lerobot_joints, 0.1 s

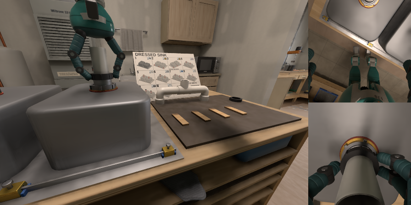R joints 113 64 -88 99 -72 84 163, 481 -179 173, 0 1 -100, 28 96 1, 52, tips 0 -36 146, 12 33 147, -12 33 146. L joints 122 46 -66 77 -68 111 -25, 469 71 348, 0 0 -100, 0 -100 0, 126, tips 0 75 145, 12 -74 147, -12 -74 147. Torso joints 466. Base. Head -46 20. Camera 172 -67 196, 65 -67 -34, -72 -70 0
{"right_j1.pos": 112.6, "right_j2.pos": 64.5, "right_j3.pos": -87.7, "right_j4.pos": 99.3, "right_j5.pos": -71.8, "right_j6.pos": 84.3, "right_j7.pos": 163.1, "right_grip.pos": 41, "right_thumb_x.pos": 0.0, "right_thumb_y.pos": -36.5, "right_thumb_z.pos": 145.8, "right_index_x.pos": 11.5, "right_index_y.pos": 32.6, "right_index_z.pos": 146.5, "right_middle_x.pos": -11.5, "right_middle_y.pos": 32.6, "right_middle_z.pos": 146.5, "left_j1.pos": 122.1, "left_j2.pos": 45.6, "left_j3.pos": -66.2, "left_j4.pos": 77.1, "left_j5.pos": -68.5, "left_j6.pos": 110.5, "left_j7.pos": -25.4, "left_grip.pos": 100, "left_thumb_x.pos": 0.0, "left_thumb_y.pos": 75.1, "left_thumb_z.pos": 145.4, "left_index_x.pos": 11.5, "left_index_y.pos": -74.0, "left_index_z.pos": 146.6, "left_middle_x.pos": -11.5, "left_middle_y.pos": -74.0, "left_middle_z.pos": 146.6, "t1.pos": 466.1, "forward.pos": 0.0, "left.pos": 0.0, "turn_left.pos": 0.0, "pan.pos": -45.8, "tilt.pos": 20.0}

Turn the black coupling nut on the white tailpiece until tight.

{"right_j1.pos": 112.6, "right_j2.pos": 64.3, "right_j3.pos": -87.7, "right_j4.pos": 99.4, "right_j5.pos": -71.8, "right_j6.pos": 84.3, "right_j7.pos": 163.6, "right_grip.pos": 47, "right_thumb_x.pos": 0.0, "right_thumb_y.pos": -41.0, "right_thumb_z.pos": 145.8, "right_index_x.pos": 11.5, "right_index_y.pos": 37.6, "right_index_z.pos": 146.5, "right_middle_x.pos": -11.5, "right_middle_y.pos": 38.1, "right_middle_z.pos": 146.5, "left_j1.pos": 122.1, "left_j2.pos": 45.6, "left_j3.pos": -66.2, "left_j4.pos": 77.1, "left_j5.pos": -68.5, "left_j6.pos": 110.5, "left_j7.pos": -25.5, "left_grip.pos": 100, "left_thumb_x.pos": 0.0, "left_thumb_y.pos": 75.1, "left_thumb_z.pos": 145.4, "left_index_x.pos": 11.5, "left_index_y.pos": -74.0, "left_index_z.pos": 146.6, "left_middle_x.pos": -11.5, "left_middle_y.pos": -74.0, "left_middle_z.pos": 146.6, "t1.pos": 466.2, "forward.pos": 0.0, "left.pos": 0.2, "turn_left.pos": 0.0, "pan.pos": -45.8, "tilt.pos": 20.0}
